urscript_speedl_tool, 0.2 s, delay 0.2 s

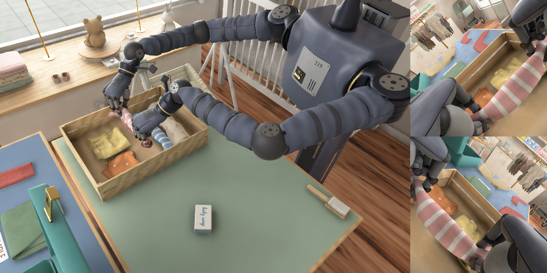R -283 703 780, -4 99 -15, -55 -15 -82, 0, tips 14 36 125, 17 53 126, 6 45 62, -10 43 56, -22 42 51. L -184 702 658, -15 99 -1, 92 14 37, 0, tips 16 -36 125, 16 -53 126, 6 -45 63, -10 -43 56, -22 -42 51. Base. Camera 1604, 2 72 69, 100 -3 0

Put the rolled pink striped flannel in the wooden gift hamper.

speedl(in_tool([-0.005, -0.005, 0.060, 0.09, 0.05, 0.00]), a=5) # right
rq_move(255) # right
set_thumb([0.000, 0.000, 0.000]) # right
set_index([0.000, 0.000, 0.000]) # right
set_middle([0.000, 0.000, 0.000]) # right
set_ring([0.000, 0.000, 0.000]) # right
set_little([0.000, 0.000, 0.000]) # right
speedl(in_tool([-0.003, 0.014, 0.061, -0.09, 0.01, 0.00]), a=5) # left
rq_move(255) # left
set_thumb([0.000, 0.000, 0.000]) # left
set_index([0.000, 0.000, 0.000]) # left
set_middle([0.000, 0.000, 0.000]) # left
set_ring([0.000, 0.000, 0.000]) # left
set_little([0.000, 0.000, 0.000]) # left
set_base([0.000, 0.000, 0.00])
